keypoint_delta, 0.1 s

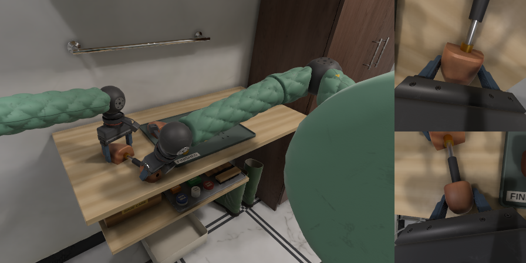R -128 527 599, -41 85 32, 63 1 78, 56. L -261 532 703, 0 100 1, -60 0 -80, 83. Base. Camera 546, 2 52 85, 100 -4 0

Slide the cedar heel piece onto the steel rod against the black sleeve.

R496501503503499506496499496 L500501500505499508495499492 B500500500
